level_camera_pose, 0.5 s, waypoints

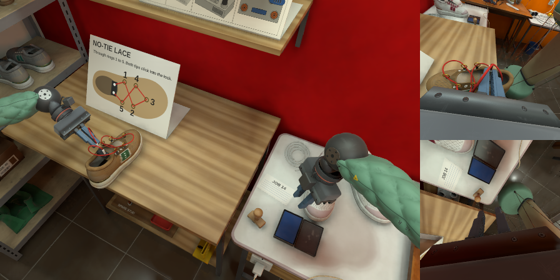R 242 732 370, -26 96 -5, 21 0 -98, 24. L -392 781 605, 72 49 -49, -56 0 -83, 5. Base. Camera 928, -1 79 62, 100 1 0
R560683343474596495521500402024 L402695401572549451444500417005 B500500500

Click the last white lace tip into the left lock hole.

L402697401572549451444500417000
